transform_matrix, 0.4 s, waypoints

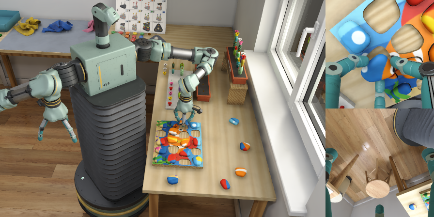R 279 -359 262, 0 0 -100, 17 99 0, 142, tips 0 -82 147, 71 41 147, -71 41 147. L 356 267 58, 0 0 -100, 73 -68 0, 41, tips 0 28 145, 25 -14 146, -25 -14 146. Base. Camera 1298 -611 1181, -61 48 -63, 60 80 2
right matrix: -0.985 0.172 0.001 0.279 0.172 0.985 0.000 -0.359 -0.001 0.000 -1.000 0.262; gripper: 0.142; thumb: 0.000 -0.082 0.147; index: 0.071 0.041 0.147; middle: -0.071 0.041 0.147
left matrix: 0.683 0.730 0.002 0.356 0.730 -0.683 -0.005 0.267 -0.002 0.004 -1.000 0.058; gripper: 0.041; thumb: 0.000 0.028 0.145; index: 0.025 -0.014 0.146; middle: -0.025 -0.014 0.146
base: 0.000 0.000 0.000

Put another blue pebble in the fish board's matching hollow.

right matrix: -0.987 0.161 0.000 0.279 0.161 0.987 -0.001 -0.359 -0.001 -0.001 -1.000 0.262
left matrix: 0.664 0.748 0.000 0.356 0.748 -0.664 -0.004 0.268 -0.003 0.003 -1.000 0.041; gripper: 0.026; thumb: 0.000 0.020 0.143; index: 0.012 -0.008 0.142; middle: -0.011 -0.008 0.141
